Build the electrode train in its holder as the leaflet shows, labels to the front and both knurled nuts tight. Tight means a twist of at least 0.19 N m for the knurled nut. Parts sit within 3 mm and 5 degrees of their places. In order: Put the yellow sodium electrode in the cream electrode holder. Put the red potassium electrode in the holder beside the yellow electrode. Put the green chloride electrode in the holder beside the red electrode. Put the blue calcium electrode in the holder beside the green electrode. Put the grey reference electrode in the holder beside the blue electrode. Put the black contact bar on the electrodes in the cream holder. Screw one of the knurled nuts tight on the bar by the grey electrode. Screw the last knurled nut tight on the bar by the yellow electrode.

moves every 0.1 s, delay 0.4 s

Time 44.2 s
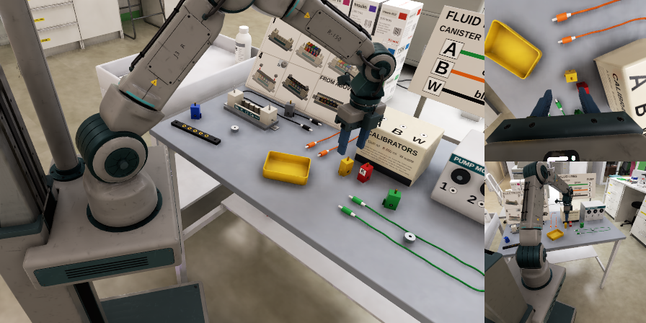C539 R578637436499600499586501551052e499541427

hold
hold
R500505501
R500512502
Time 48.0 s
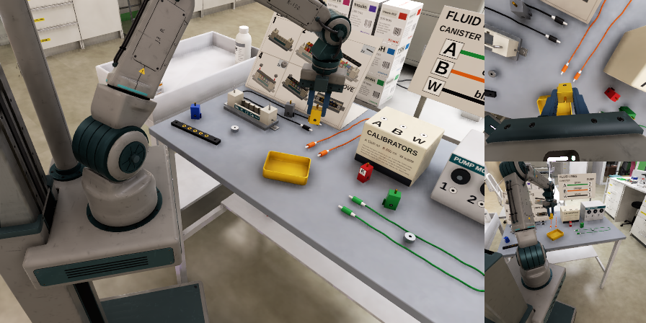C539 R550625469501600500585499447027e472533443

R459502548501549500500e466512524
R460502548501549500500e466515524
R461502547500549500500e467518524
R462503545500547500500e470520522
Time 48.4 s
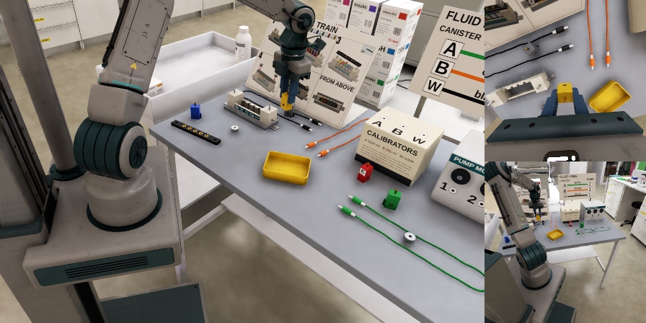C539 R532626489500600499528499404027e458536454

R468508539501540500500e475519519
R475512530501531500500
R485515518501519500500
R493516508500509500500
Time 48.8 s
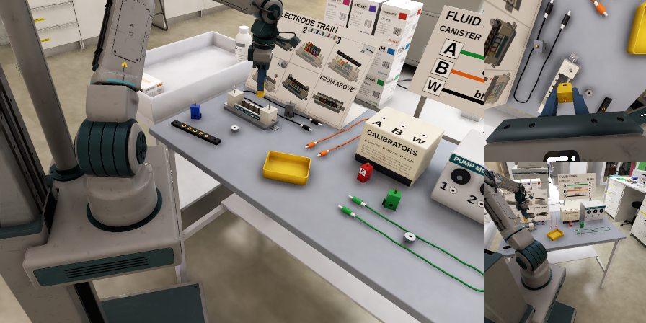C539 R516627507500600499465499406027e443544463

R498510502
hold
hold
hold
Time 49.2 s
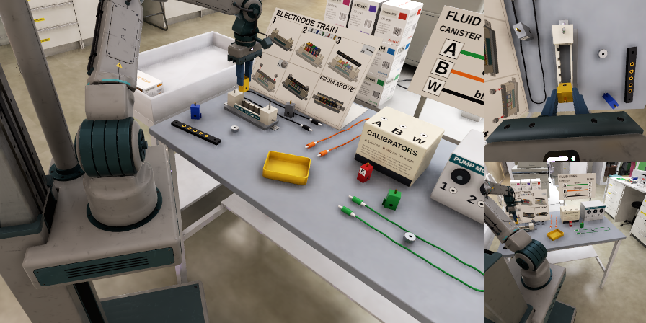C539 R506633518500600500432500427027e438550469

hold
R499505499
R498510498
R498515499
R499518500
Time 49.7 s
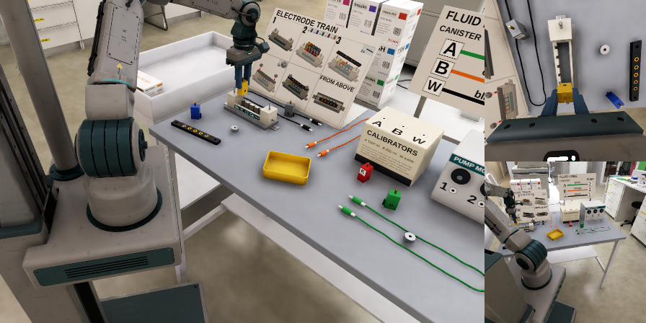C539 R506634518500600499431500427027e438550469

R500519499
R500517499
R500515500
R500514499e500508505
